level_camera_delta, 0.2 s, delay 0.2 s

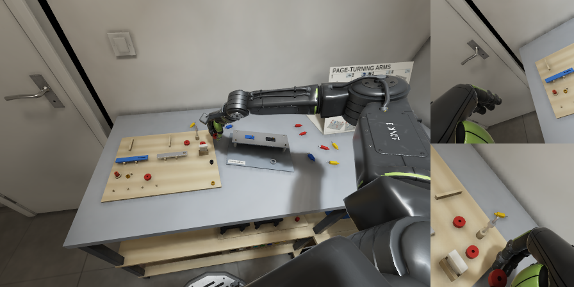R 3 474 509, 0 100 -1, -49 1 87, 18, tips 16 29 124, 24 62 126, 6 62 125, -10 43 56, -22 42 51. L -390 197 141, 0 100 0, 39 0 -92, 96, tips 15 12 123, 21 -106 124, 4 -106 125, -13 -107 122, -28 -104 102. Base. Head -23 46. Camera 572, 0 72 70, 100 0 0

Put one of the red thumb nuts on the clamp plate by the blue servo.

R567500558500465500485t501511497i499495499m500495498r500500500l500500500 L500500500500500500500 B500500500
